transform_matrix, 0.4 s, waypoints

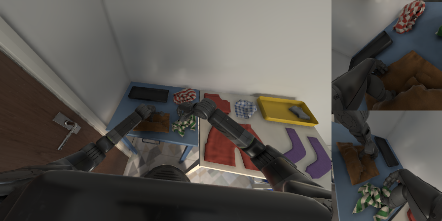R 429 -64 903, 0 0 -100, 82 57 0, 29, tips 15 25 124, 23 69 125, 6 69 125, -10 40 66, -21 39 60. L 486 140 786, -2 0 -100, -100 3 2, 63, tips 15 -9 124, 22 -87 125, 4 -86 125, -13 -86 122, -28 -88 110. Base. Head 5 55. Camera 63 6 1476, 57 5 -82, 9 -100 0
right matrix: -0.572 0.820 0.001 0.429 0.820 0.572 -0.004 -0.064 -0.004 -0.002 -1.000 0.903; gripper: 0.029; thumb: 0.015 0.025 0.124; index: 0.023 0.069 0.125; middle: 0.006 0.069 0.125; ring: -0.010 0.040 0.066; little: -0.021 0.039 0.060
left matrix: -0.027 -0.999 -0.024 0.486 -1.000 0.027 0.002 0.140 -0.001 0.024 -1.000 0.786; gripper: 0.063; thumb: 0.015 -0.009 0.124; index: 0.022 -0.087 0.125; middle: 0.004 -0.086 0.125; ring: -0.013 -0.086 0.122; little: -0.028 -0.088 0.110
base: 0.000 0.000 0.000
head: 0.087 0.958

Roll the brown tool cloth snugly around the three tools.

right matrix: -0.573 0.820 0.000 0.429 0.820 0.573 -0.004 -0.064 -0.004 -0.002 -1.000 0.903; index: 0.023 0.068 0.125; ring: -0.010 0.040 0.065
left matrix: -0.027 -0.999 -0.035 0.479 -1.000 0.027 0.001 0.141 0.000 0.035 -0.999 0.819; gripper: 0.080; thumb: 0.015 0.001 0.124; index: 0.021 -0.094 0.125; middle: 0.004 -0.095 0.125; ring: -0.013 -0.095 0.122; little: -0.028 -0.096 0.106
